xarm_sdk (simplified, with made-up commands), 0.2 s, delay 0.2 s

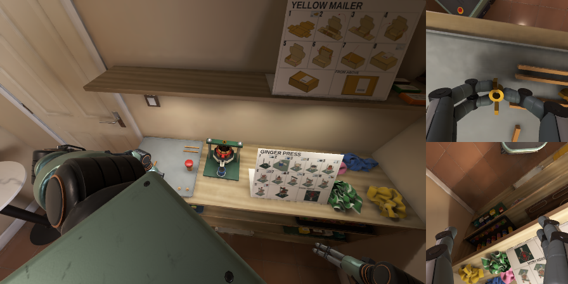R 420 -269 1036, 25 0 -97, 0 100 0, 126, tips 0 -75 146, 12 74 147, -12 74 147. L 194 594 892, 1 -1 -100, -64 76 -2, 11, tips 0 16 129, 12 -12 131, -12 -12 131. Base. Head 41 48. Camera 110 54 1705, 50 44 -74, 66 -75 0
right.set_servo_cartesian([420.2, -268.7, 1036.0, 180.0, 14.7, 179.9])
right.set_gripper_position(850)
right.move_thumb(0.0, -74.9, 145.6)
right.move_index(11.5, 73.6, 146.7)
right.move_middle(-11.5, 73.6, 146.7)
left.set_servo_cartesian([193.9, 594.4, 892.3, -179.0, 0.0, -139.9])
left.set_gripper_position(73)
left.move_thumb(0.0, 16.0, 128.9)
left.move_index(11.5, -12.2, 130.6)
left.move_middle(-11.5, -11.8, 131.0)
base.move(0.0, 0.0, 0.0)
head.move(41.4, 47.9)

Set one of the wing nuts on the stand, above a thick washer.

right.set_servo_cartesian([420.5, -268.7, 1035.9, 180.0, 14.7, 179.9])
left.set_servo_cartesian([227.7, 564.5, 917.7, -179.0, -0.1, -122.7])
left.set_gripper_position(0)
left.move_thumb(0.0, 7.2, 123.8)
left.move_index(11.5, -4.9, 126.7)
left.move_middle(-11.5, -2.6, 126.0)
head.move(41.3, 47.9)
